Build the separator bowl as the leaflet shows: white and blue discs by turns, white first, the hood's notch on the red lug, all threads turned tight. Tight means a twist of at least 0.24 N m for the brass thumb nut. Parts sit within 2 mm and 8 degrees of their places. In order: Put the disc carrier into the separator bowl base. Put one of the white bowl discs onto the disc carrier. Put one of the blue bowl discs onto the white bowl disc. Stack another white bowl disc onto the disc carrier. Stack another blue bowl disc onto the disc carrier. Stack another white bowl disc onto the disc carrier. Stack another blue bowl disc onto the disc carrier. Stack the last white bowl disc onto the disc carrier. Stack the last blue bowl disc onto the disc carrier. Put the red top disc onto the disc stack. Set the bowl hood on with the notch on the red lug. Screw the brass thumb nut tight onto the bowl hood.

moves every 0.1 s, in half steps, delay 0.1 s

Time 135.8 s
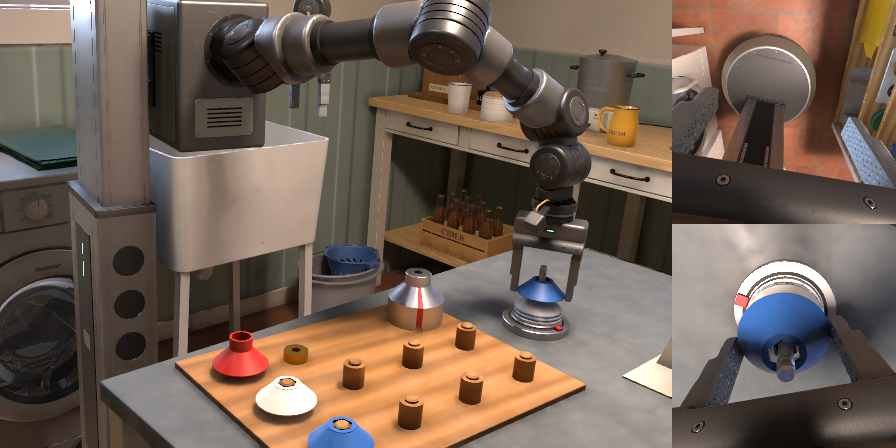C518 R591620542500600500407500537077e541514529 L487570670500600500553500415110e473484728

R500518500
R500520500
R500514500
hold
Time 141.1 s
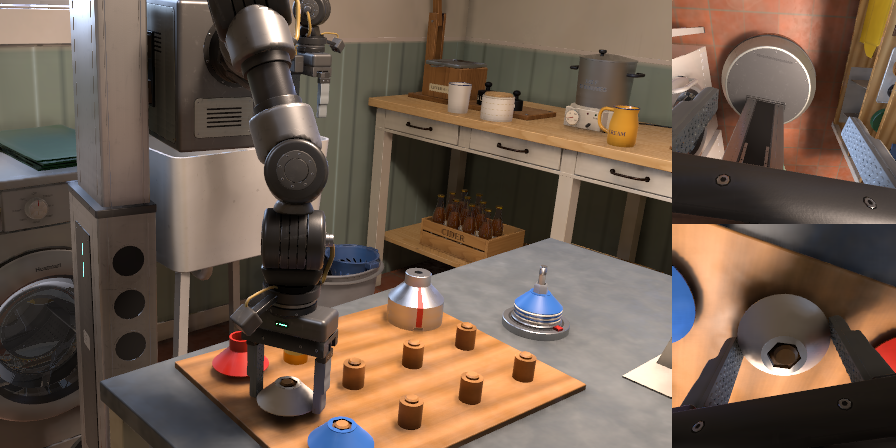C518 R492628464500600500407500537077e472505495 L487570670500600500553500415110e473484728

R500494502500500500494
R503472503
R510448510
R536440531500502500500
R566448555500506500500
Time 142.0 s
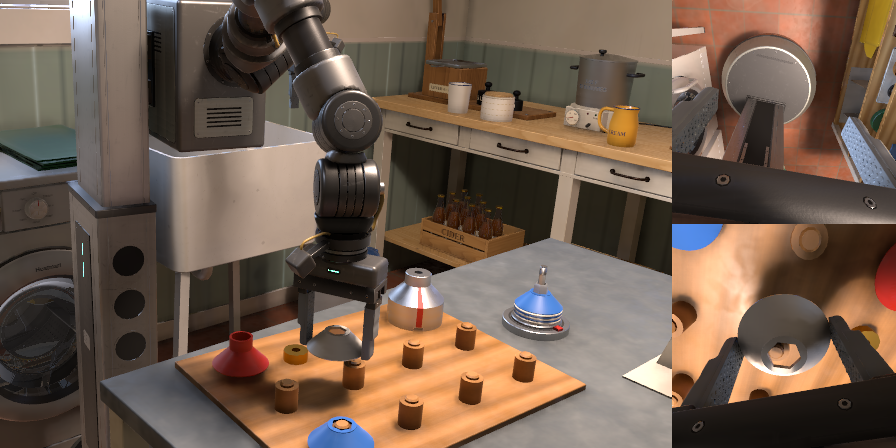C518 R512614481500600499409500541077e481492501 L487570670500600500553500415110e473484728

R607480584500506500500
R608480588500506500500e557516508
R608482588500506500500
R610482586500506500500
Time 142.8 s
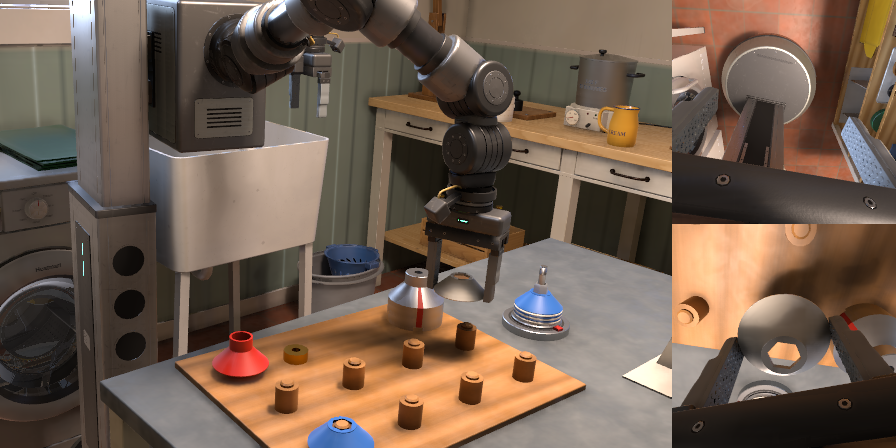C518 R557606516499600500413500549077e509503506 L487570670500600500553500415110e473484728

R578486562500504498500
R545492535e532548505
R528494522502502500500e521544501
R525494521e519538504
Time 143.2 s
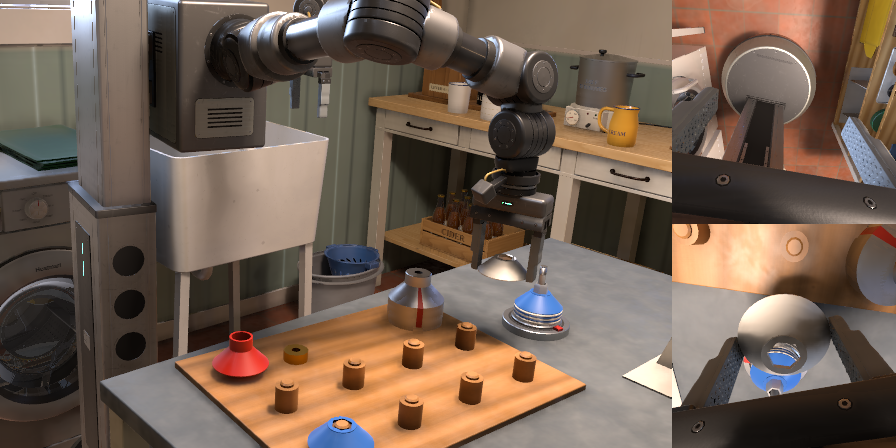C518 R571604527500600500414500552077e518514508 L487570670500600500553500415110e473484728

R525494521500502500500e522538507
R525496521e522542507
R525496521e525534513
R523496519500502500500e522512514
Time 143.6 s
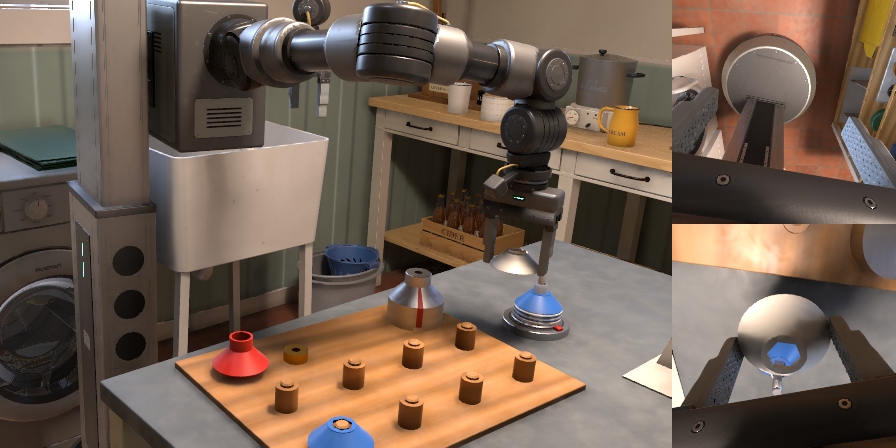C518 R576602531500600500415500553077e523521510 L487570670500600500553500415110e473484728

R527496521e526480523
R535494527500502498500e533452536
R538494532500502498500e540438548
R541494536500504500500e539442553
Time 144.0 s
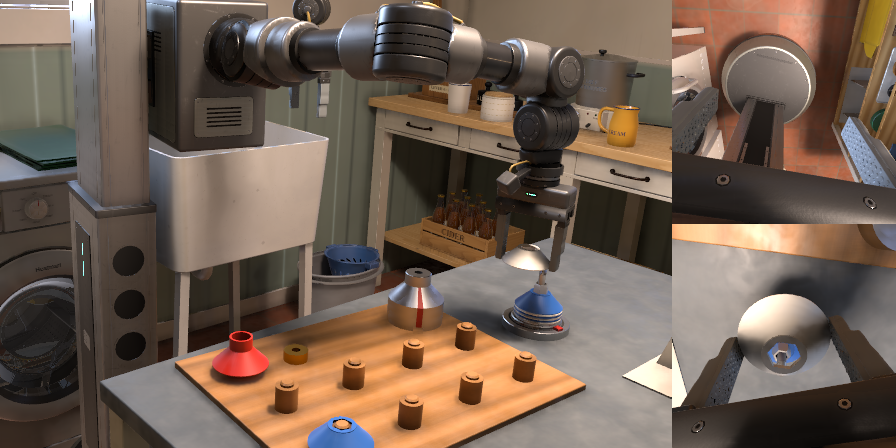C518 R582602535500600500416500554077e529514517 L487570670500600500553500415110e473484728

R538500532e538460551
R533512527502502500500e532482540
R523512519502502498500e522494526
R510506508
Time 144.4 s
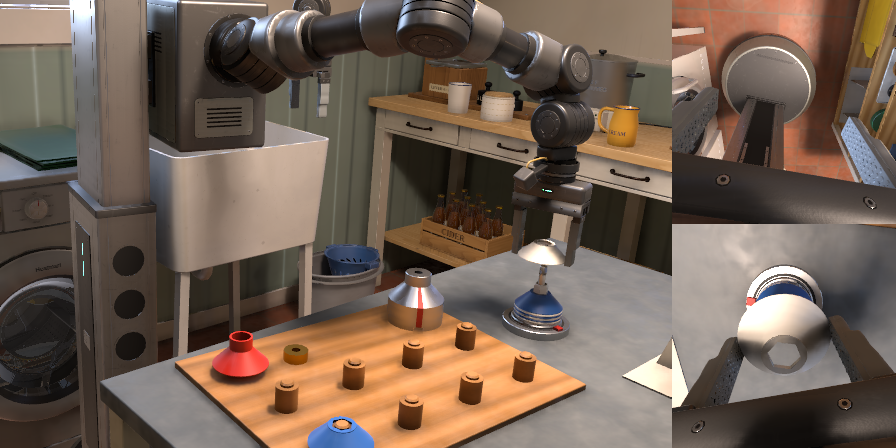C518 R590603541499600500417500556077e536508526 L487570670500600500553500415110e473484728

hold
hold
hold
R500504500
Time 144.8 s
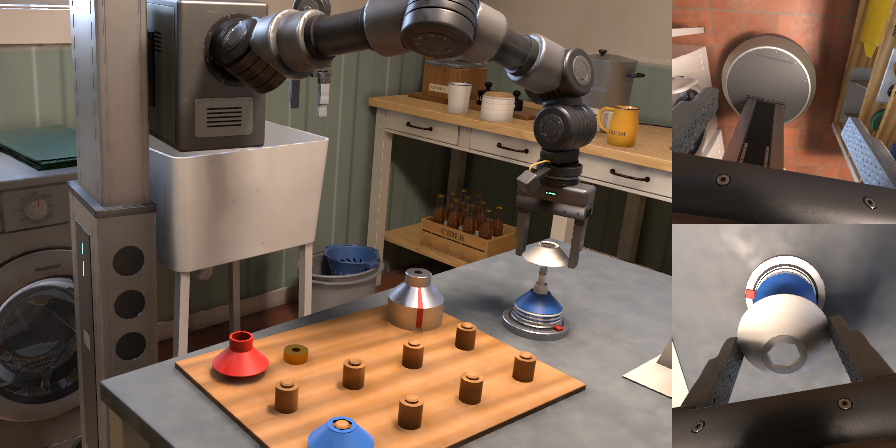C518 R591603542500600500417500556077e536508526 L487570670500600500553500415110e473484728

R500520500
R500538500
R500556500
R500560500
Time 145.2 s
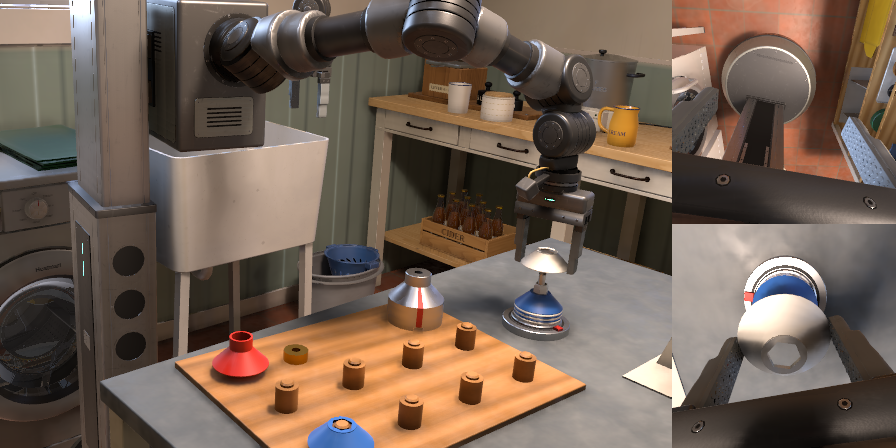C518 R591609542500600500417500556077e538511527 L487570670500600500553500415110e473484728

R498552500
R500538500
R500526500
R498518500
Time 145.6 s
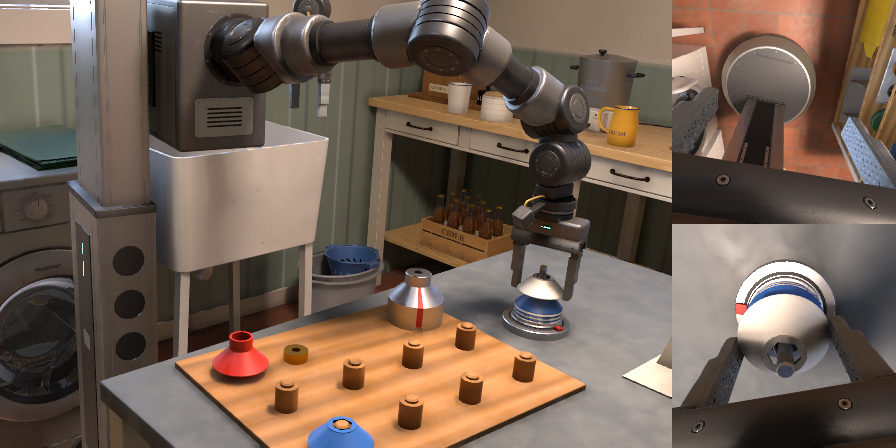C518 R591619542500600500417500556077e540515528 L487570670500600500553500415110e473484728

R498516500
R500516500
R500512500
hold
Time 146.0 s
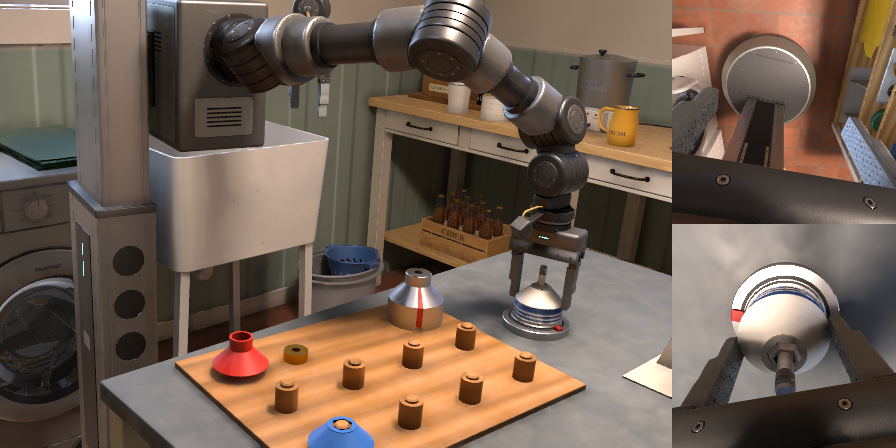C518 R590622542500600500417500556077e541516529 L487570670500600500553500415110e473484728

hold
hold
R500498500500500500511
hold
hold
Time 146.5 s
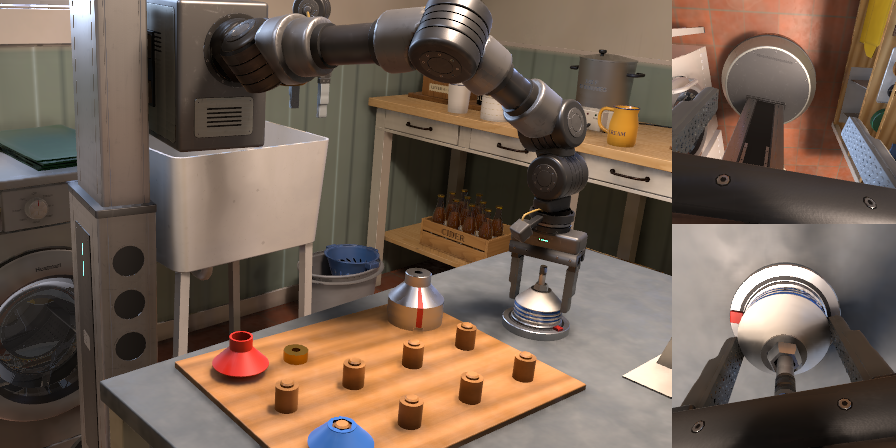C518 R590622542500600500417500556080e541516528 L487570670500600500553500415110e473484728

hold
hold
hold
R500482500
R500452500
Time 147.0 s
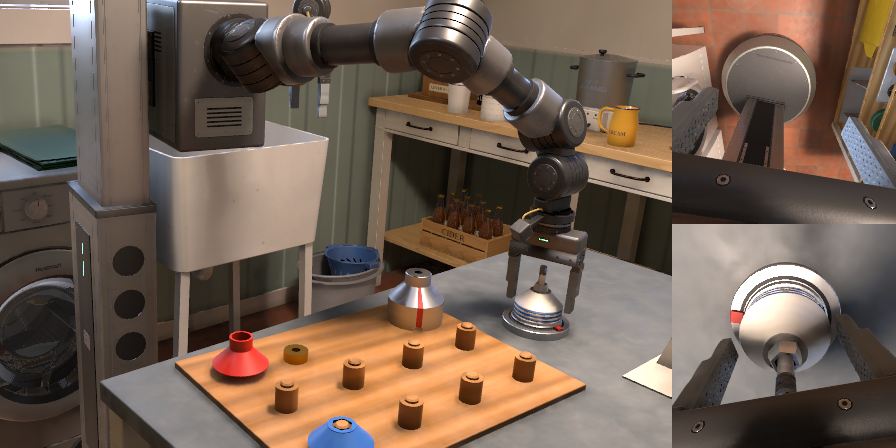C518 R591621542500600500417500556088e541516528 L487570670500600500553500415110e473484728

R498426498
R490412490
R481424478
R471456463e462506457
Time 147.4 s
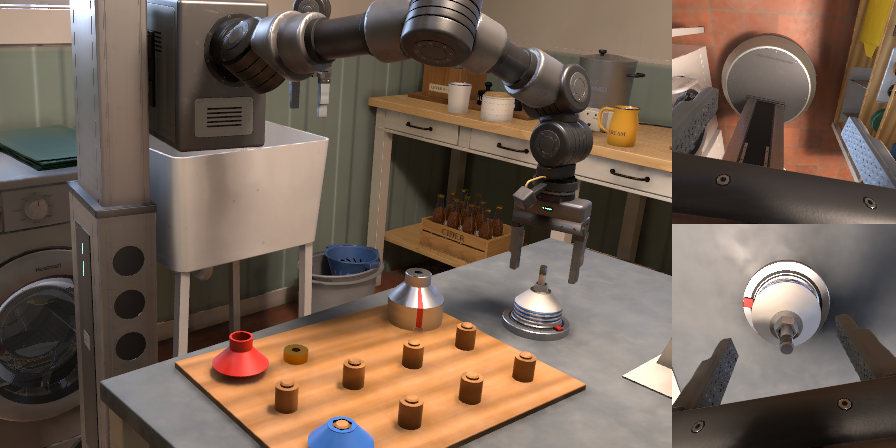C518 R589605540501600500417501556088e535510523 L487570670500600500553500415110e473484728

R465482455498502502500e460532452
R460492452e458538450
R460496452498500502503e457526456
R461500454e460504466
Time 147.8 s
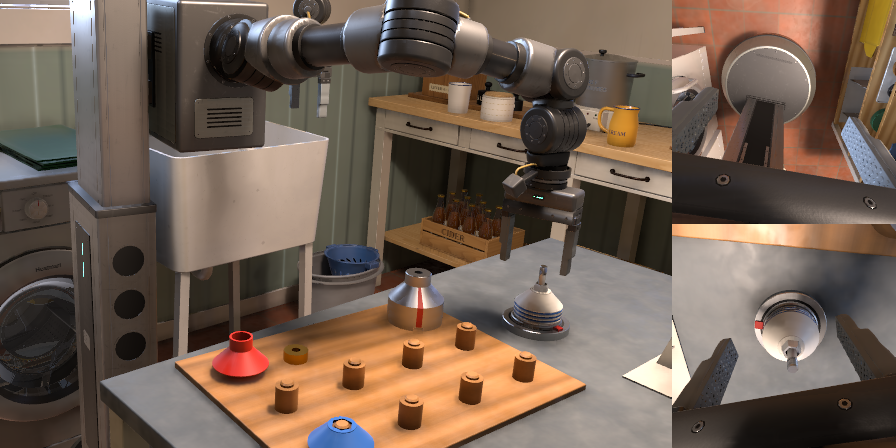C518 R582603531500600500417500556090e526516513 L487570670500600500553500415110e473484728

R459504454e462474478
R459504454e463460484
R460506452e464460486
R448508434
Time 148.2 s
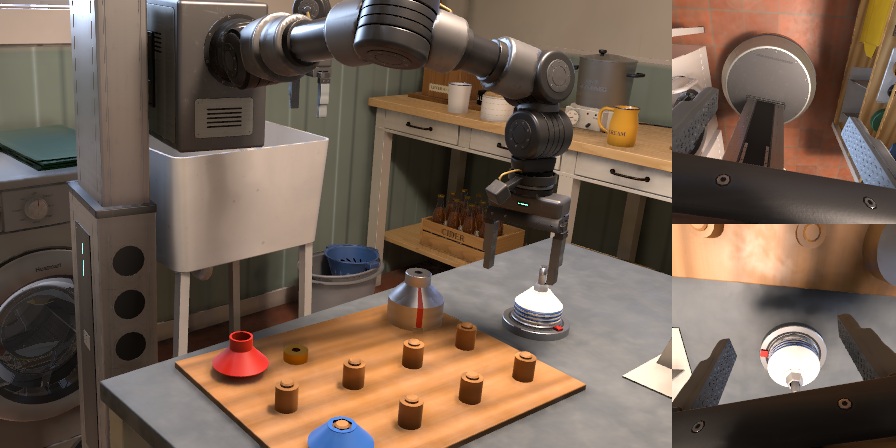C518 R574604521500600500417500556091e518510509 L487570670500600500553500415110e473484728

R429510412
R413512395
R408512392
R407512390
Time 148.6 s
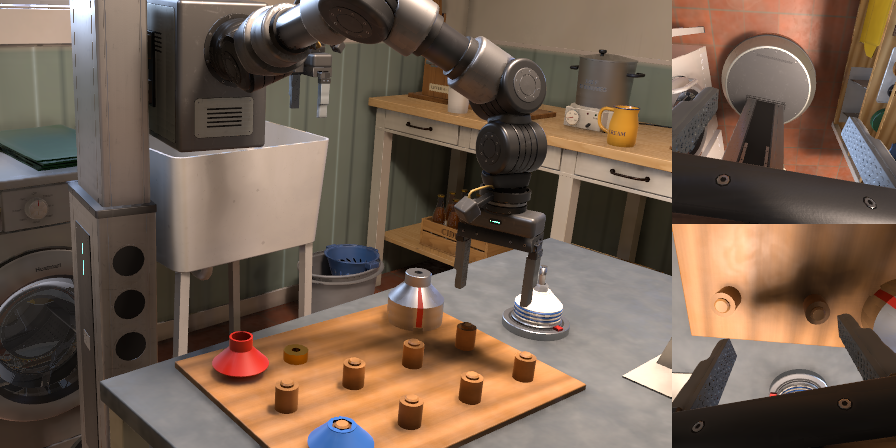C518 R557606501500600500417500556091e506500505 L487570670500600500553500415110e473484728

R412512391500502500500
R412514391
R410514391
R410512393
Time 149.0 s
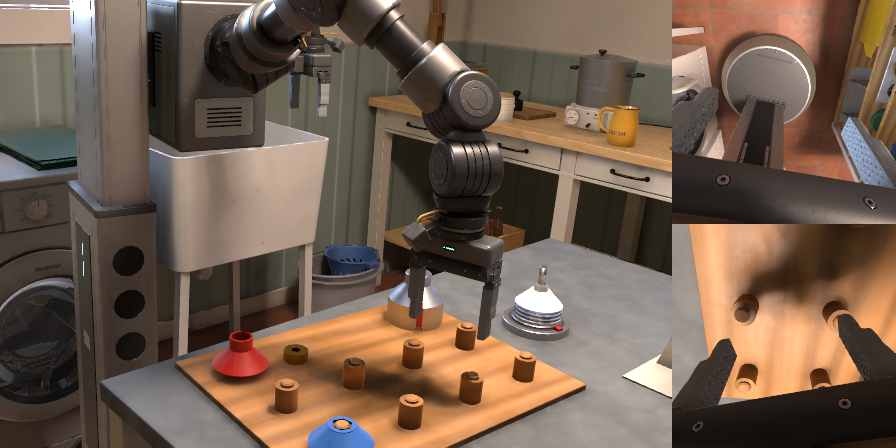C518 R539609479500600500418500557091e495498502 L487570670500600500553500415110e473484728

R412512391
R412512393
R412514393
R420514401
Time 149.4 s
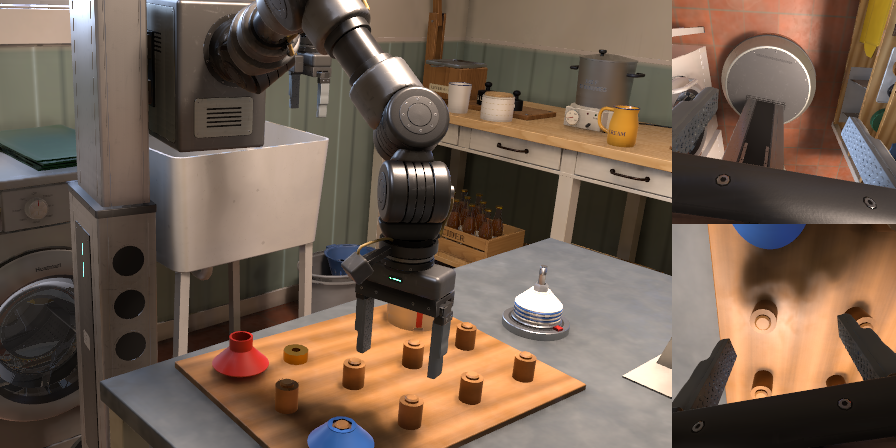C518 R521612457500600500418500557091e489501499 L487570670500600500553500415110e473484728

R432518417
R449522438
R466528460
R483522481
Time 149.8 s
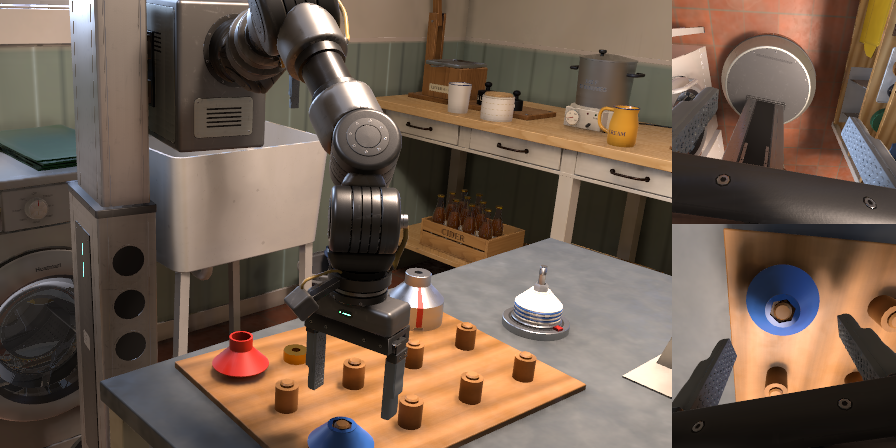C518 R509616443500600500418500557091e486510496 L487570670500600500553500415110e473484728

R494510493
hold
hold
hold
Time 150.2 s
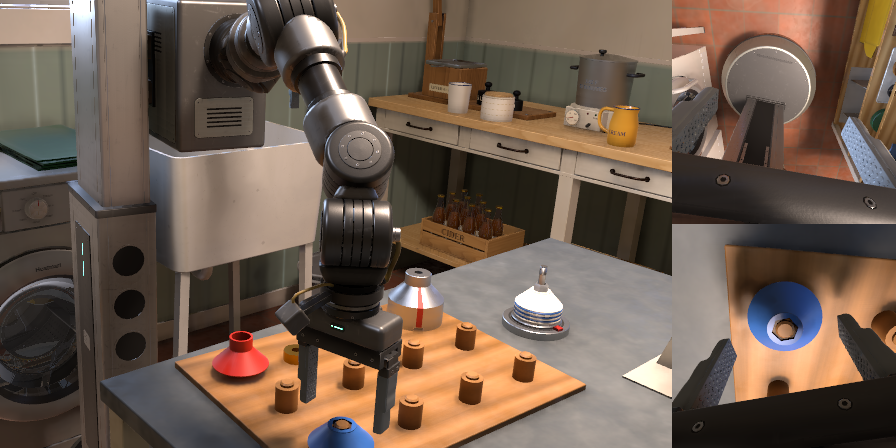C518 R509618442500600500418500557091e486512496 L487570670500600500553500415110e473484728

R500518502
R500536502
R502544502
R500536500
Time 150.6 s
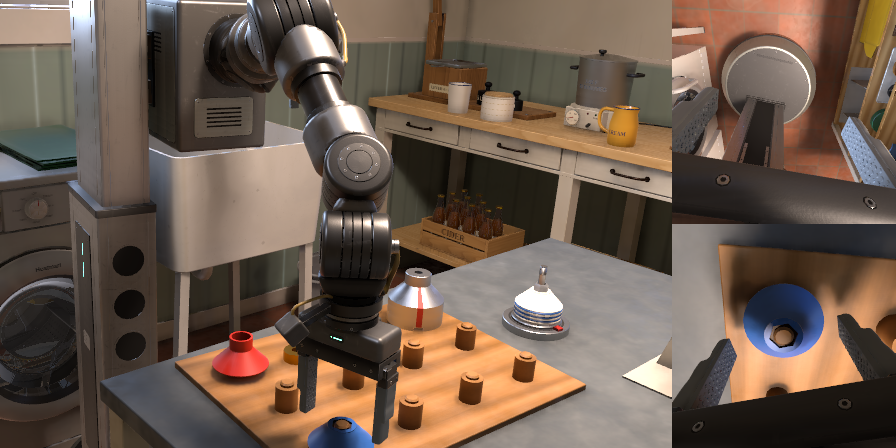C518 R509624442500600500418500557091e487516495 L487570670500600500553500415110e473484728

R500528500
R498518500500500500482
R500510500
hold
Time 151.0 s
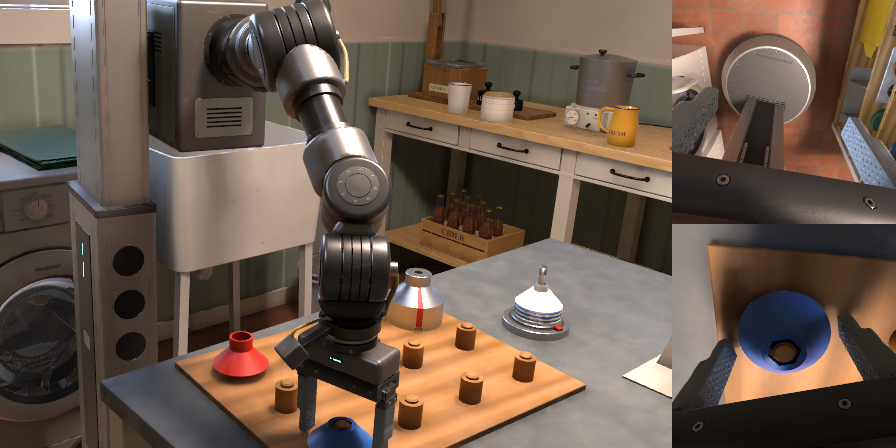C518 R509628442500600500418500557090e488520494 L487570670500600500553500415110e473484728

hold
hold
hold
R498494502500500500493
R503470503
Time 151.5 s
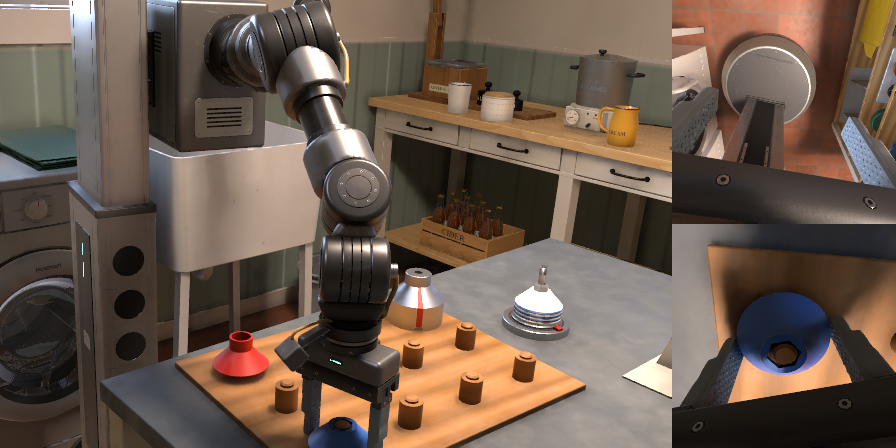C518 R509628442500600500418500557077e488520494 L487570670500600500553500415110e473484728

R509446512500500500504
R530440540500504500500
R555450570500508500500
R576464593502510500500
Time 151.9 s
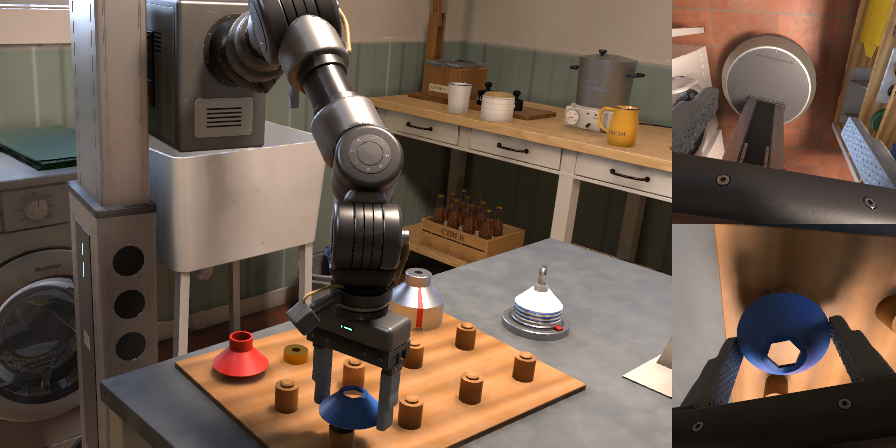C518 R515617450500600499419500559077e488508497 L487570670500600500553500415110e473484728

R585474604502512500500
R588482609502512500500
R588482609500510500500
R588480609500510500500
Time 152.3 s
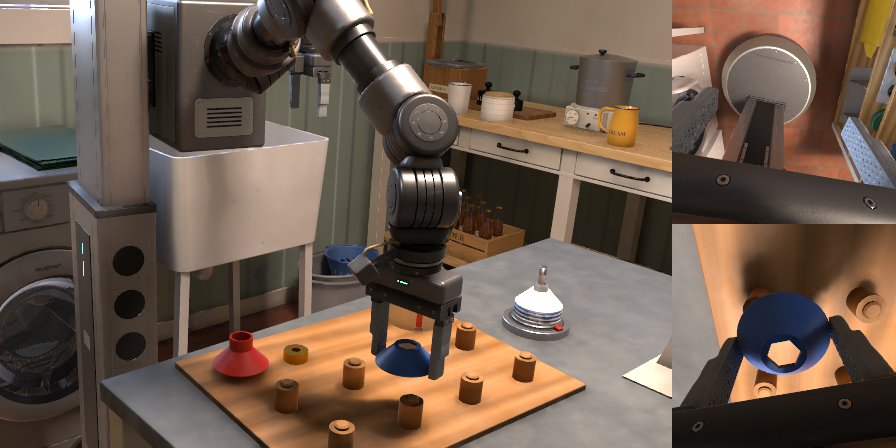C518 R533613472500600499424500565077e492501500 L487570670500600500553500415110e473484728

R589480611502510500500
R588482609502510500500
R588482609500510500500
R589482611500510500500
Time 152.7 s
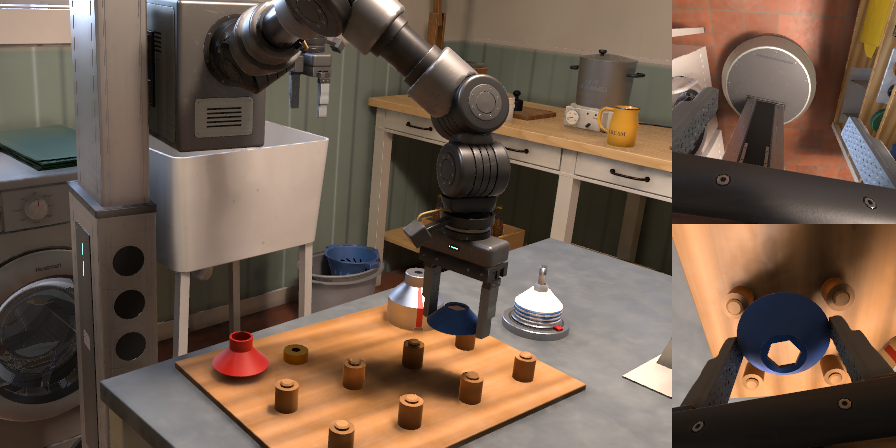C518 R551609494500600499429500571077e501502503 L487570670500600500553500415110e473484728

R589480611502510500500
R588480609502510500500
R587482603500510500500
R562488576500508500500
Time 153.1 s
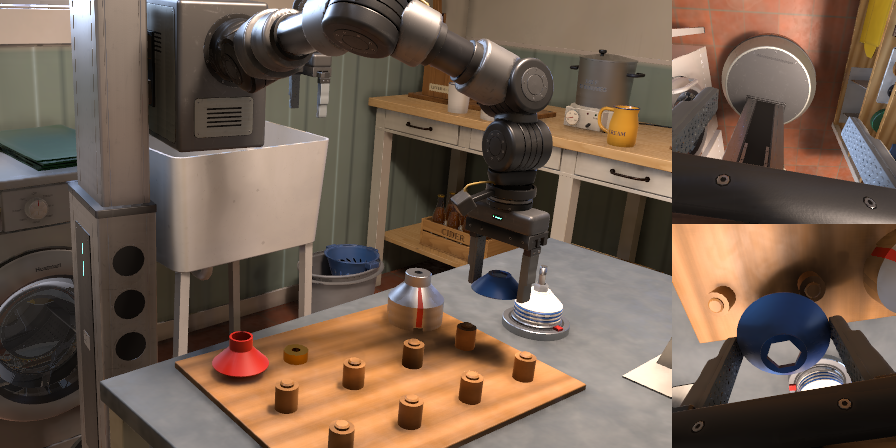C518 R570605517500600500435500576077e514511506 L487570670500600500553500415110e473484728

R537494547e533550509
R523494530500502498500e522546505
R520494526500502500500e522544507
R520492526500504500500e523532511
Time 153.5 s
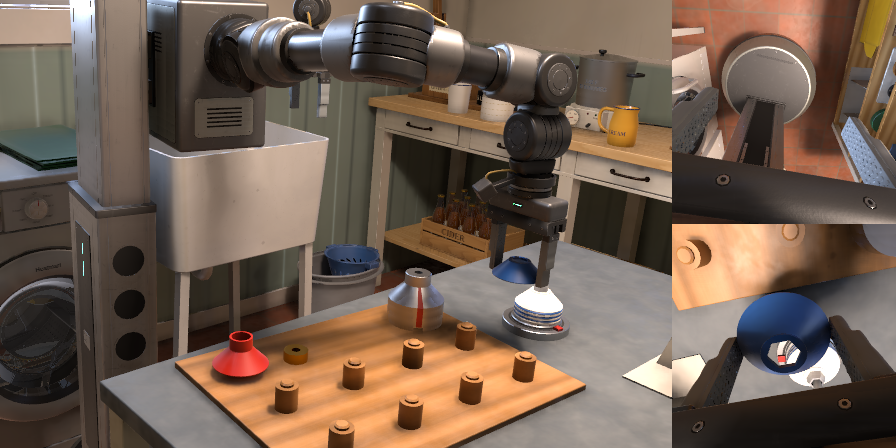C518 R576603524500600500437500578077e520521508 L487570670500600500553500415110e473484728

R521496528e524514515
R523496528500502500500e525498519
R523494528500502500500
R529492537502504498500
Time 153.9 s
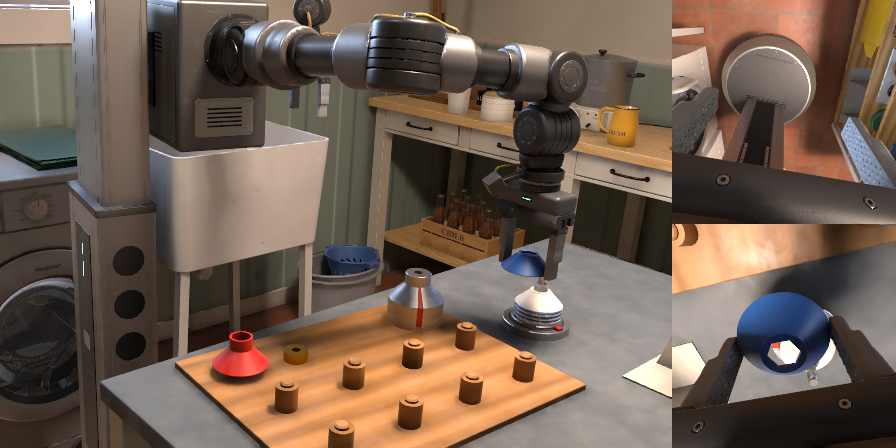C518 R580602530499600500439500579077e525521512 L487570670500600500553500415110e473484728

R537494547502506498500e540432548
R541496552500506500500e547428561
R538502549500506500500e544450558
R530512540
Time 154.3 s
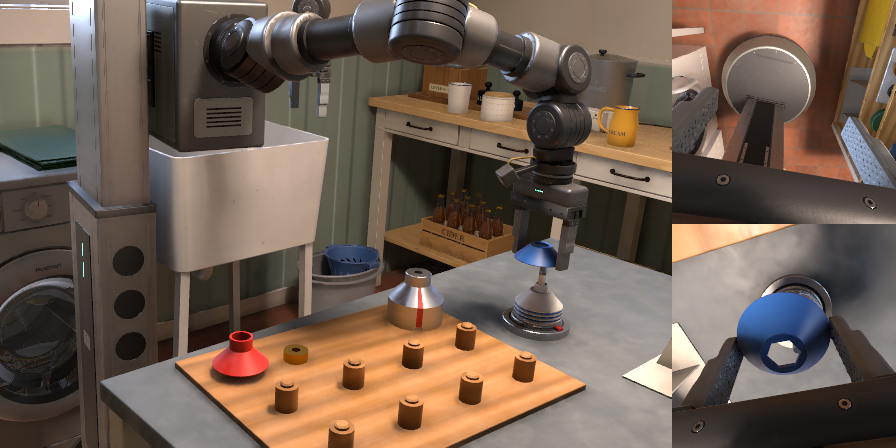C518 R588602539500600499442500582077e534509523 L487570670500600500553500415110e473484728

R517512523
R506506507502502500500
hold
hold
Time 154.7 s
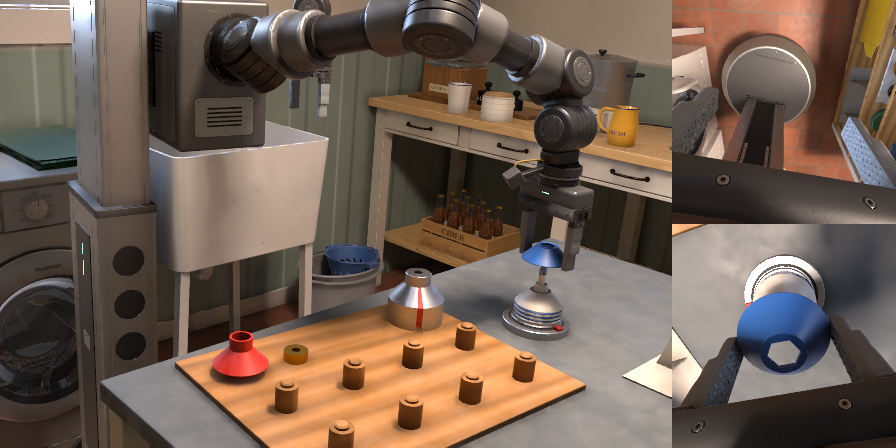C518 R591604542500600500444500583077e536508526 L487570670500600500553500415110e473484728

hold
hold
R500518500
R500536500
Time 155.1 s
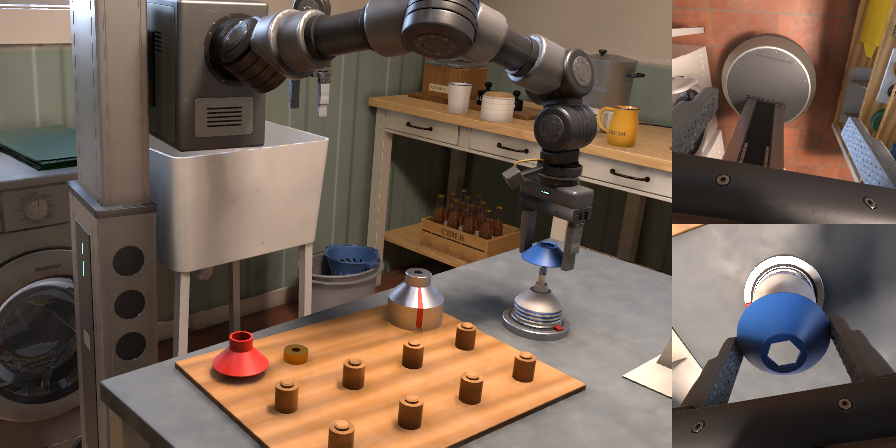C518 R591605542500600500444500583077e537509526 L487570670500600500553500415110e473484728

R500552500
R502558500
R500552500
R500540500
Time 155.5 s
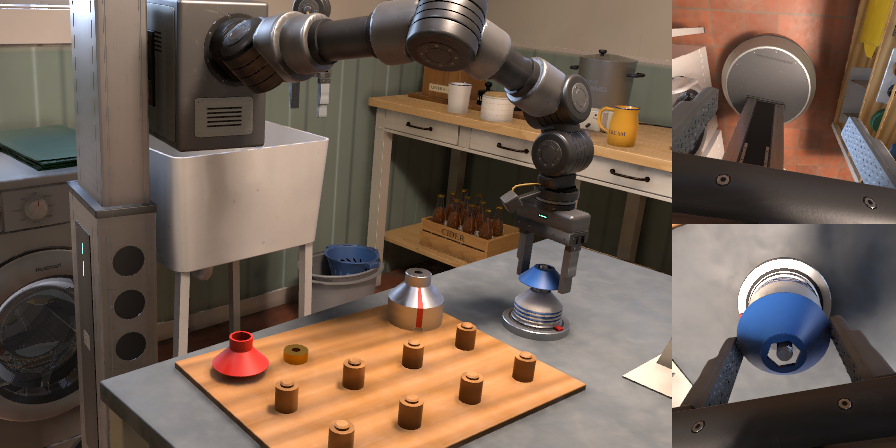C518 R591616542500600500444500583077e540514528 L487570670500600500553500415110e473484728

R498526500
R498518502
R500516502
R500514502
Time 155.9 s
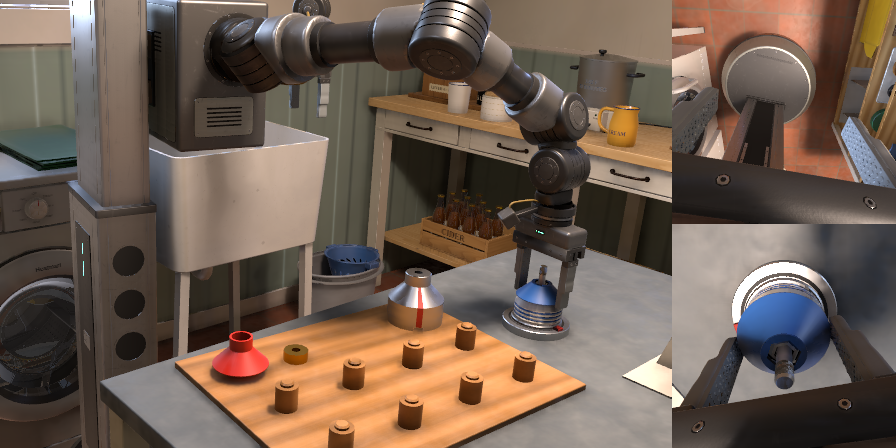C518 R591621542500600500444500583077e541516529 L487570670500600500553500415110e473484728

R500508500
hold
hold
hold
R500500500500502500511
